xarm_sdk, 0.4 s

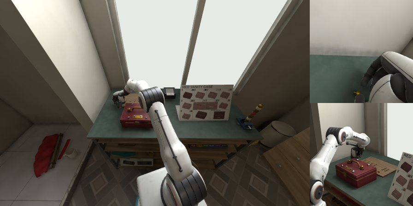R 798 249 21, -15 23 -96, 79 62 2, 9, tips 24 45 155, 25 89 157, 9 62 105, -14 57 94, -30 55 85. Base. Camera 22 132 708, 70 -22 -68, -30 -95 0
arm.set_servo_cartesian([797.8, 249.3, 21.1, 178.6, -15.8, 128.6])
arm.set_gripper_position(55)
arm.move_thumb(24.4, 45.1, 154.6)
arm.move_index(25.3, 88.9, 156.7)
arm.move_middle(8.6, 61.6, 105.2)
arm.move_ring(-13.7, 57.3, 94.0)
arm.move_little(-30.4, 55.5, 84.6)
base.move(0.0, 0.0, 0.0)

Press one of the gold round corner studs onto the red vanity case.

arm.set_servo_cartesian([797.6, 253.6, 14.3, 178.6, -15.8, 128.6])
arm.set_gripper_position(53)
arm.move_thumb(24.5, 45.2, 154.6)
arm.move_index(24.9, 88.3, 156.7)
arm.move_middle(8.3, 61.8, 105.3)
arm.move_ring(-13.7, 57.3, 93.3)
arm.move_little(-30.0, 55.0, 84.2)
